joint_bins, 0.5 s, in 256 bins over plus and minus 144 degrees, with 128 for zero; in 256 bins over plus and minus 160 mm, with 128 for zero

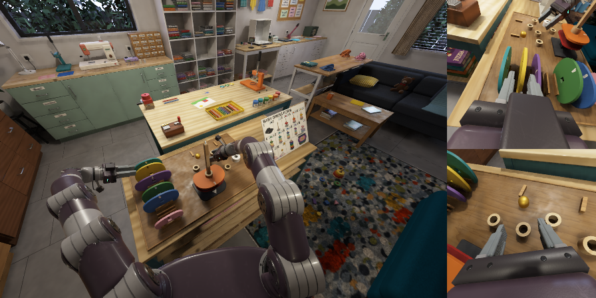R joints -2 54 24 56 -104 -39 -113, 667 -26 82, 42 63 -65, 83 -56 0, 66. L joints 42 78 -1 41 -121 -90 58, 576 391 130, 38 -80 -46, -90 -43 0, 30. Torso joints 614. Base. Camera 25 -10 755, 71 -11 -69, -14 -99 0

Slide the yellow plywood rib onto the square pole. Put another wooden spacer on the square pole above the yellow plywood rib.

127 135 127 122 131 129 126 179 126 130 130 129 129 132 125 81 128 128 128 128
